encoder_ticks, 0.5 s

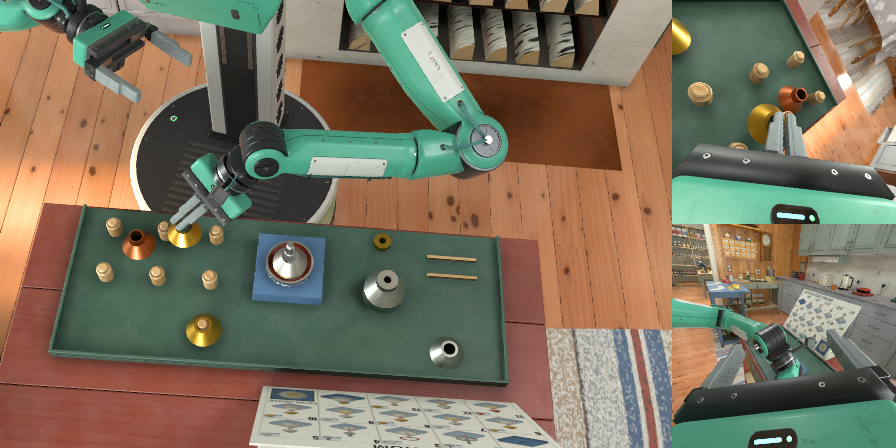R joints 78 45 -75 144 26 -32 -132, 408 38 317, 35 93 -7, 91 -32 25, 110. L joints 51 50 -63 127 -124 56 48, 522 84 80, 41 -60 -69, -50 -78 38, 4. Torso joints 564. Base. Camera 1094 403 1233, -48 -5 -88, -22 97 7
2931,2560,1193,3685,2340,1687,542,110,2633,2612,1333,3495,637,2684,2599,4,564,0,0,2048

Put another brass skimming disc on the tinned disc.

2933,2560,1193,3686,2341,1686,542,110,2728,2533,1307,3368,910,2690,2301,0,563,0,0,2048
